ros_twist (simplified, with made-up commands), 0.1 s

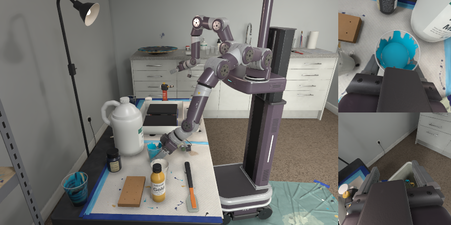R 359 -547 212, 57 -68 -46, -77 -64 0, 86. L 623 377 40, 69 -13 -71, -20 -98 -1, 63. Base. Camera 682 1255 648, -13 -90 -41, -99 15 -2

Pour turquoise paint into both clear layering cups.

right_twist: {linear: {x: 0.000, y: 0.000, z: 0.000}, angular: {x: 0.00, y: 0.00, z: 0.00}}
right_gripper: {position: 0.086}
left_twist: {linear: {x: -0.071, y: -0.081, z: 0.162}, angular: {x: 0.16, y: 0.05, z: -0.35}}
left_gripper: {position: 0.062}
cmd_vel: {linear: {x: 0.000, y: 0.000}, angular: {z: 0.00}}
